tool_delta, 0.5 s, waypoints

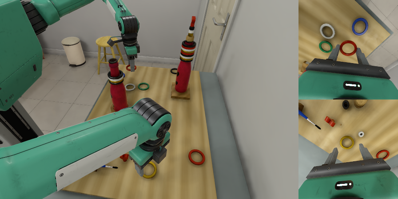R 5 476 226, 1 100 0, 70 -1 71, 71. L -91 455 739, -1 100 0, -26 0 97, 55. Base. Camera 542, 0 69 73, 100 -1 0

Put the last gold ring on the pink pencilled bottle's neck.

R500500500500500500500 L537386346500500502490 B500500500
